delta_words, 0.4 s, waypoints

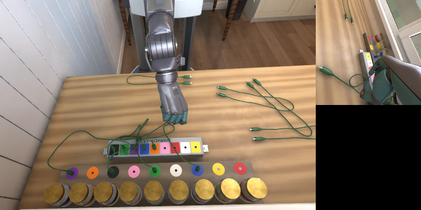R 14 511 287, -29 94 -15, 58 5 -82, 7, tips 17 29 104, 18 66 105, 6 36 87, -9 31 79, -18 32 70. Base. Camera 582, -4 83 56, 100 5 0

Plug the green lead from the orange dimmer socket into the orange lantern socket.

R right 12 down 17 away 44 tipaway 14 ccw 4 tipright 21 open 1t500499500i500500500m500500500r500500499l500500501 B500500500
